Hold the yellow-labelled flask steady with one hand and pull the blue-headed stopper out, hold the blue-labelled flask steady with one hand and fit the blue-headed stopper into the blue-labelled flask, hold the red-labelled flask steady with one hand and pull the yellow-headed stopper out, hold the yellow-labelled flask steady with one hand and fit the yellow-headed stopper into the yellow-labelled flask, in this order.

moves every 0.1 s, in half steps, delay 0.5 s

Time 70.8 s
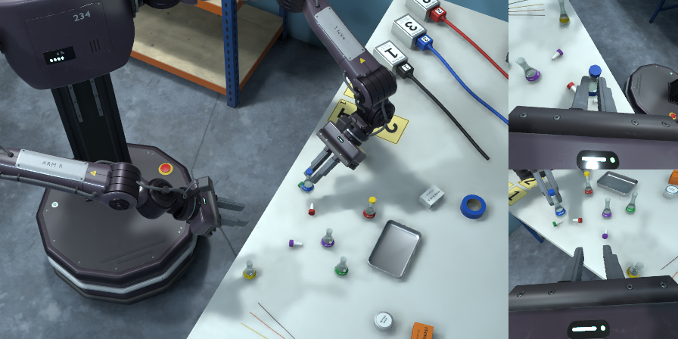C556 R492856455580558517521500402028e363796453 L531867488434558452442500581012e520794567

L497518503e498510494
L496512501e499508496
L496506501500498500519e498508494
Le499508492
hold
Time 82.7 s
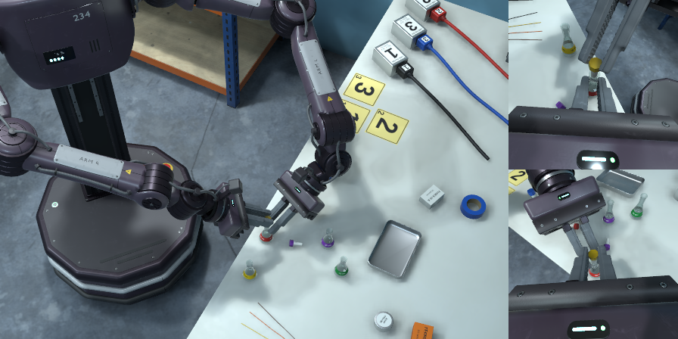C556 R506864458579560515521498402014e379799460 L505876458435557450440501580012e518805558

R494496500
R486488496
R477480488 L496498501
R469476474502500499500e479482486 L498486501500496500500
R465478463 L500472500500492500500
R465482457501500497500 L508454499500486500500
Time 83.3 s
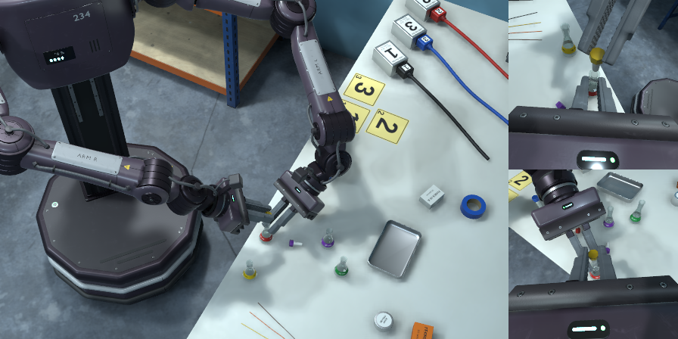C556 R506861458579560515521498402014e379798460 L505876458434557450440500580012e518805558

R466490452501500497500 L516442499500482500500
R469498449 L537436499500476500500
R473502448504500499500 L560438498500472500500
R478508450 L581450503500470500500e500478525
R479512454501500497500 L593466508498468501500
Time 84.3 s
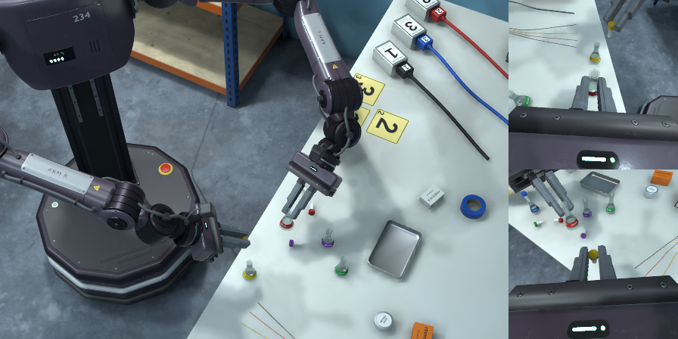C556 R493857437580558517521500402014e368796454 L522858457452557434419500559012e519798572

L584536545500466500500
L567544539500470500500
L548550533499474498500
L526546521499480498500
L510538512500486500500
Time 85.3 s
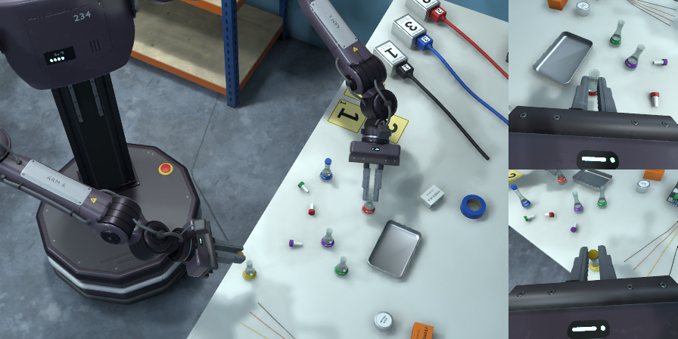C556 R492860433580558517521500402014e368797455 L564871473493557418400500509012e518799582

hold
hold
hold
hold
hold
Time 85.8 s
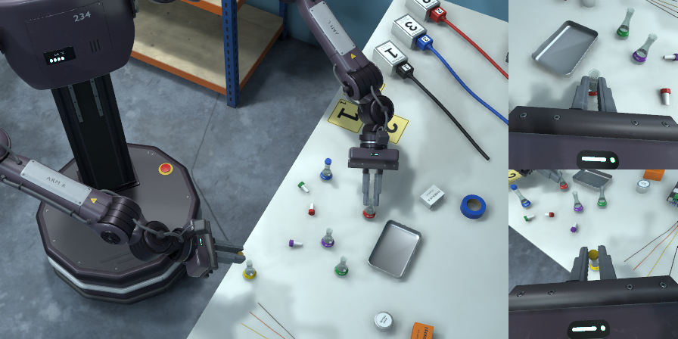C556 R492860433580557517521500402014e368797455 L565876473496557418400501505012e518801581

hold
hold
L499488511
L498478521
L498466532
R497496503 L493458532500502500500
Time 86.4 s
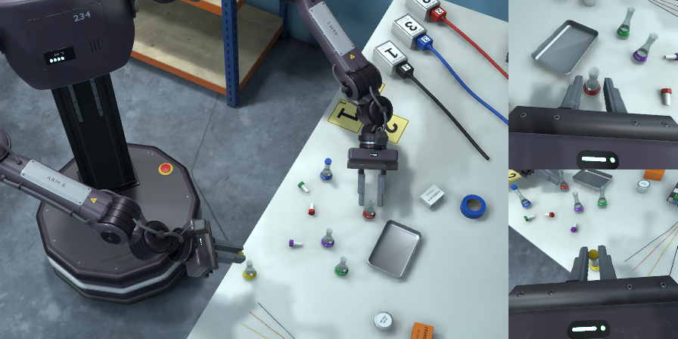C556 R492860433580557517521500402014e368797455 L565877473496557418400500505031e518801581

L472460505500512500500
L445466473500522500500
L428474454500528500500
L420478448500532500500
L416482447500532500500
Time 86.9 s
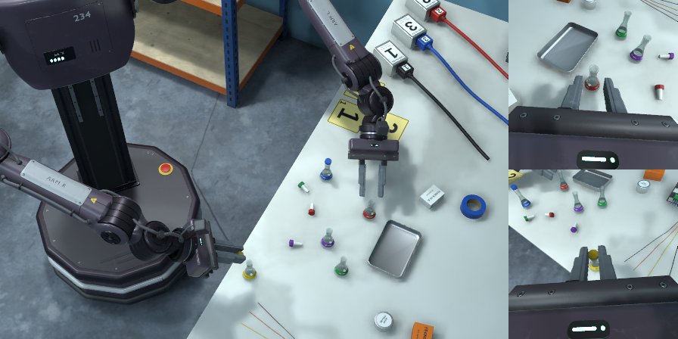C556 R492860433580557517521500402014e368797455 L565872478496557418400501505031e517797585

L415484450500532500500e508520451
L415488450500532500500e509514443
L416490447500532500500e505518436
L416494449502532499500
L415498450500532500500
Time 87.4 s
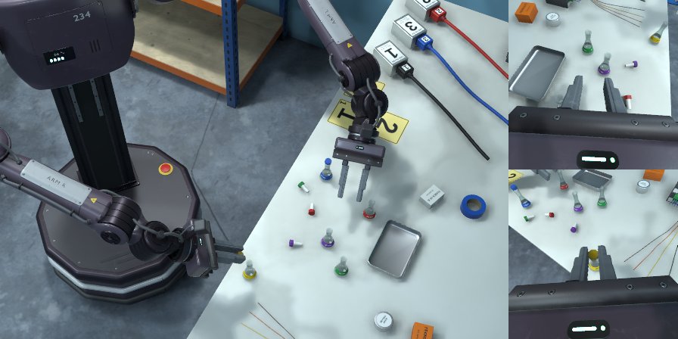C556 R492860433580557517521500402014e368797455 L549864469477557421404501528031e518796583

L417502451500532500500
L418504453500532500500
L420506452500530500500
L427512456500528500500
L443514468500522500500
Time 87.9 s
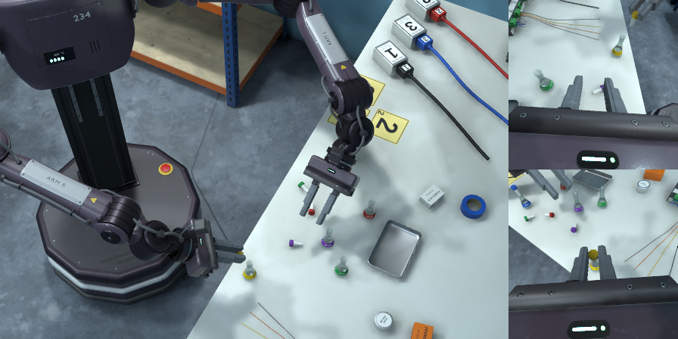C556 R492859433580558517520500402014e368797455 L524862453452557433419500558031e519802566

L460512479500516500500
L479508492
L491500499
hold
hold
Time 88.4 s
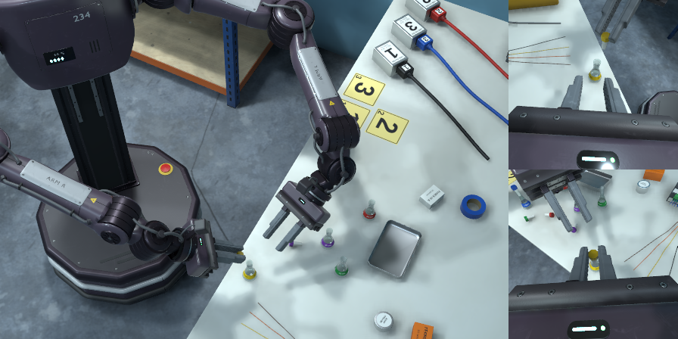C556 R492860433580557517520500402014e368797455 L505865440436557448437500578031e516804545

R501500502 L491508499
R508502504 L484520495
R513504506 L480526490
R514504504 L479528488
R512506505 L477526488501500497500
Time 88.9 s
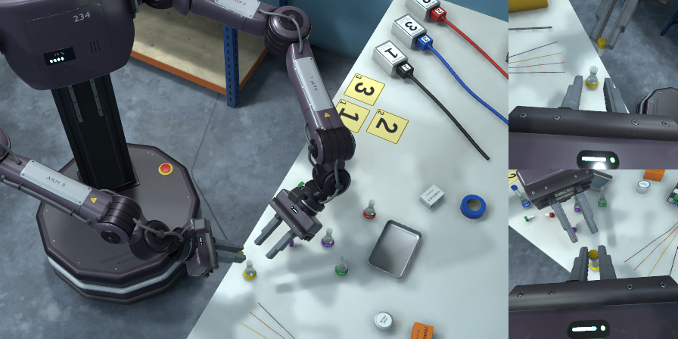C556 R492859433580558517521500402014e368797455 L502867439434557450440500580031e515804541

R508508504 L477520488
R503506503 L482514491
R499506503 L486510496500500500500
L491504499
hold
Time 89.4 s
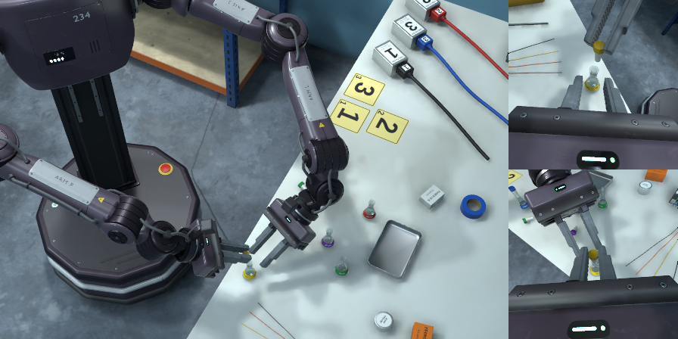C556 R496861434580558517521500402014e373798457 L498874436435557451440500580031e512807538

hold
L497498503500500500469
hold
hold
hold
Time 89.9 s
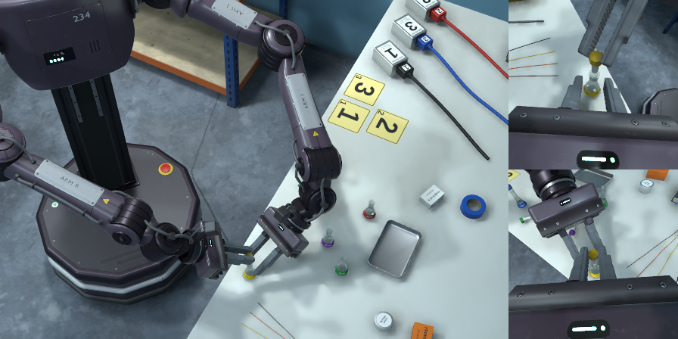C556 R496863434580557517521500402014e374800458 L495877434435558451440500580031e511809536

R497498503
hold
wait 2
R497500503499500503500
R497504503497500505500
R499508503
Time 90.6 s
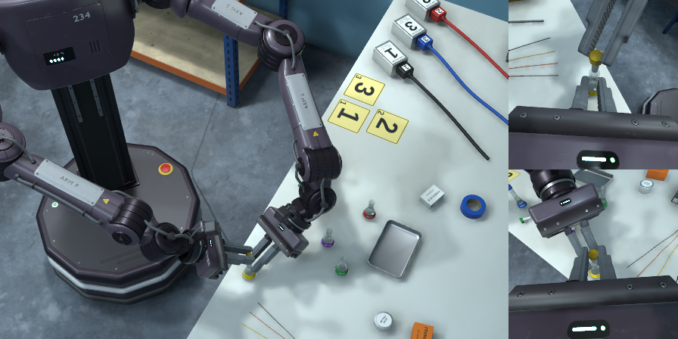C556 R496863434580557517521500402014e374800458 L495877434435557451440500580011e511809536

R497510503
R497514503
R496516501
R496514501
R494510502500500500510
R494506502
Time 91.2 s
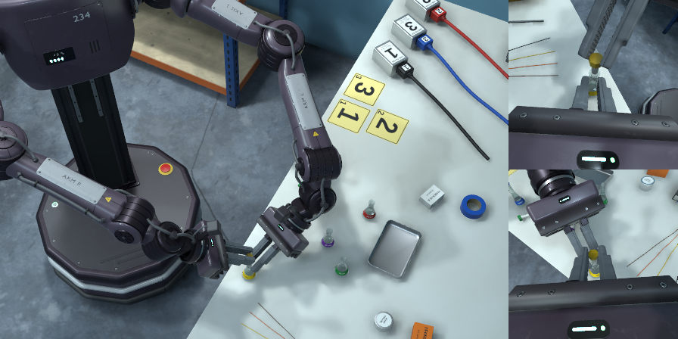C556 R497864434579560516521500402014e376800458 L495877434435557451440500580011e511809536

hold
hold
hold
R497498503
R497496503
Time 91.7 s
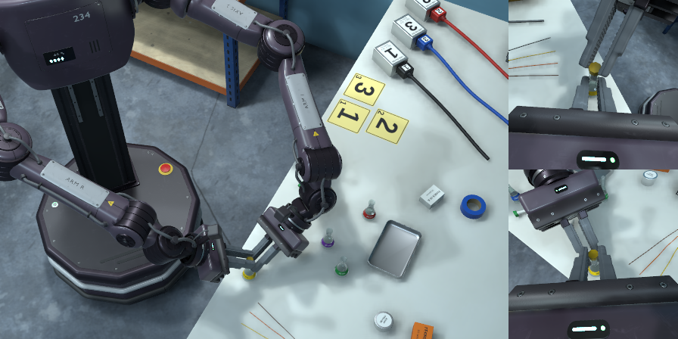C556 R497868434579559516521499402014e376802459 L496877434435557451440500580011e511809536

R497488503
R496480501
R496480501
R497484503
hold
hold
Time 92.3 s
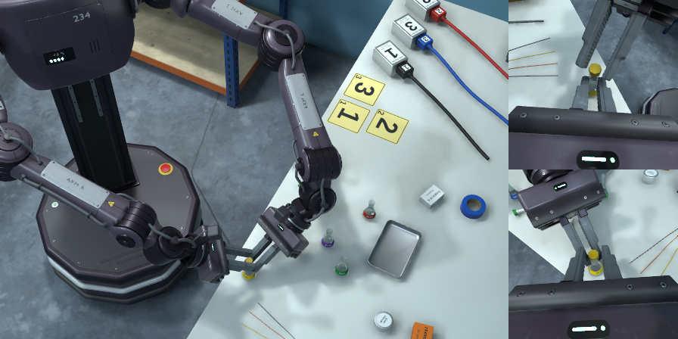C556 R497868434579560516521500402024e376802459 L495877434434557451440500580011e511809536

R496496501499500498484
hold
R496498501500500500500
hold
hold
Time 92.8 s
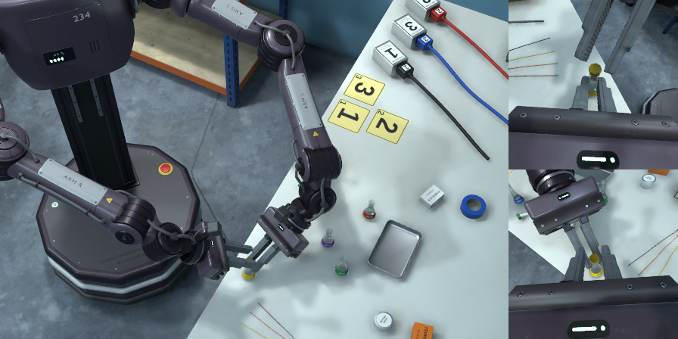C556 R497865434579560516521500402024e376800459 L495877434435557451440500580011e511809536

hold
hold
R496504501
R496510501
R497512503
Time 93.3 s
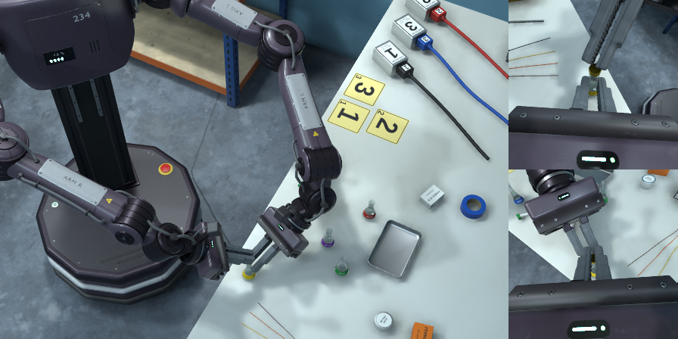C556 R497865434579559516521499402006e376800458 L495877434435557451440500580011e511809536

R495514504
R495518504
R493522504
R493522504
hold
hold
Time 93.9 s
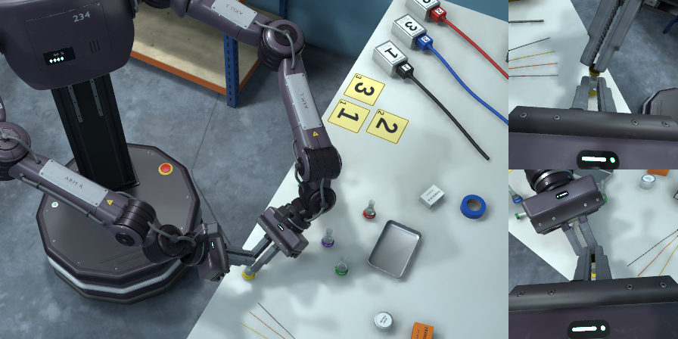C556 R497866434579558516521499402006e376801459 L495877434435558451440500580011e511809536

hold
R493506504
R490490503
R485476500
R477464499500500500507e480472483 L497494503
R465458496e469468481 L497482505499496498500
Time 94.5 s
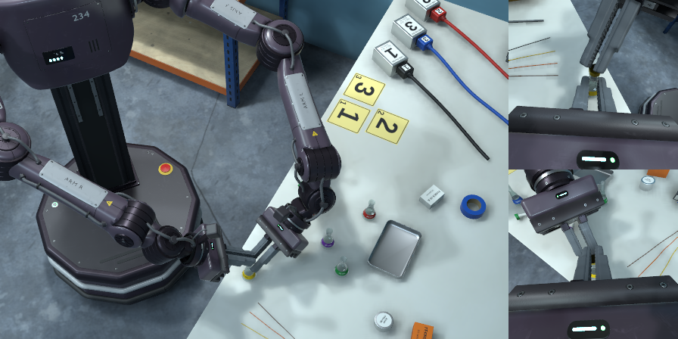C556 R497866434580557516521499402006e376802459 L495877434435558451440500580011e511809536

R458452494500500500527 L502468506500494500500
R456448495 L513460515500490500500
R456450495500500500529 L528454527500488500500
R458450494 L548458544500484500500
R461456496500498500513 L563466558500480500500e521482573
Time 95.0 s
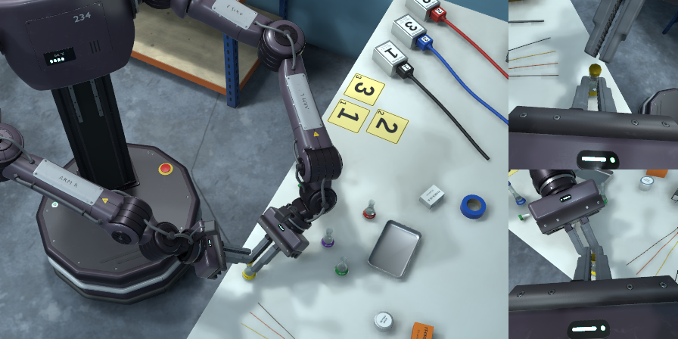C556 R494861433579559516521499402006e370796455 L496876434435558451440500580011e512808538

R468472498 L572478567498478501500e521482577
R477486499 L577486570498478501500
R487494498 L579494571500478500500
R493498498500500500500 L580500573500478500500
R496500499 L580506573500478500500
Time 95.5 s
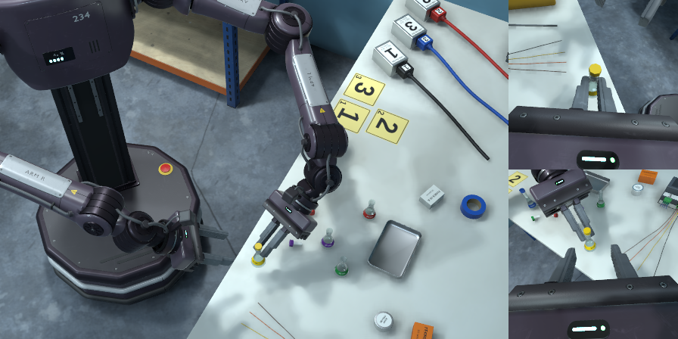C556 R484849431579559516520499402051e359790451 L502866439440558444432500573011e516806549

L580510573500478500500
L579512571500478500500
L579518571500476500500
L571522563500478500500
L559524554500482500500
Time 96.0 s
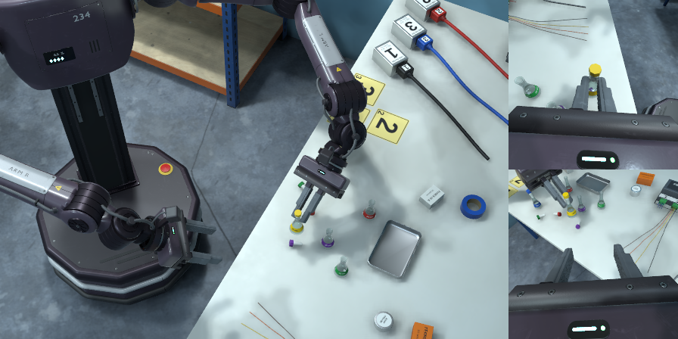C556 R479845430579559516521499402060e354787450 L524864458454558433418500557011e519801571

L539526538499486498500
L522528522499490498500
L507524510
L499520504500498500500
L496512501
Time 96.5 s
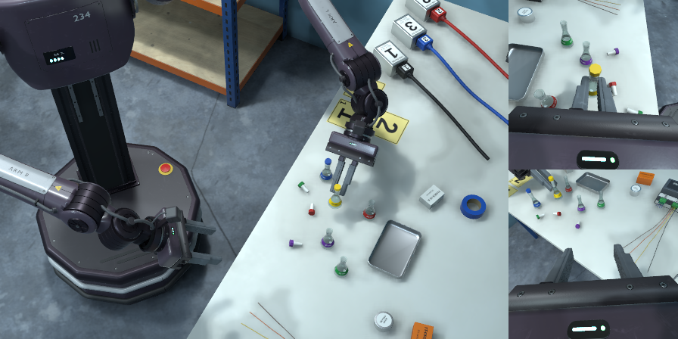C556 R479845430579559516521499402060e354787450 L548869479470558424407500537011e518795585

L496506501500500500519
hold
hold
hold
hold
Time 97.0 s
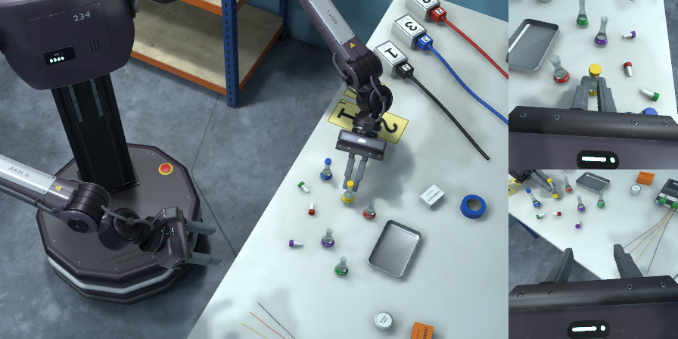C556 R479846430579559516521499402060e354787450 L553876483475558422405500531011e517797585

hold
hold
hold
L501490510
L504480520
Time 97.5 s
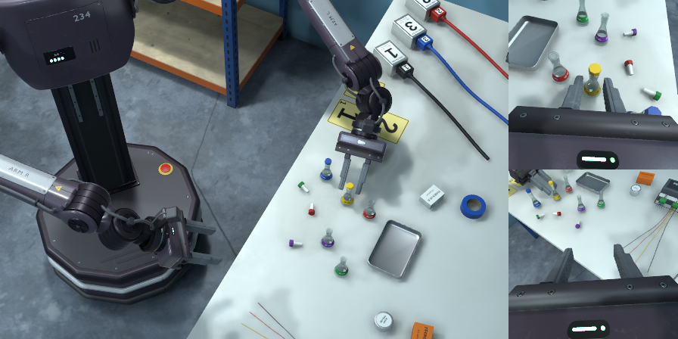C556 R479846430579559516521499402060e354787450 L553877483474558422405500531030e517797585

L505466530
L507458536500500500529
L509452541
L510450545
L513446548
L514442550
L510450543
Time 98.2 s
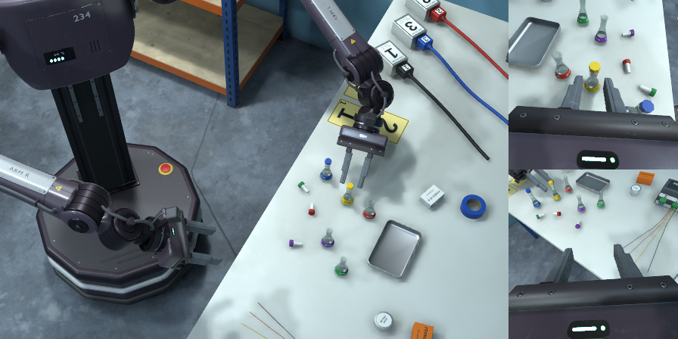C556 R479846430579559516521499402060e354787450 L554872487475558422405500531030e517792589

L506464532
L501482516
hold
hold
hold
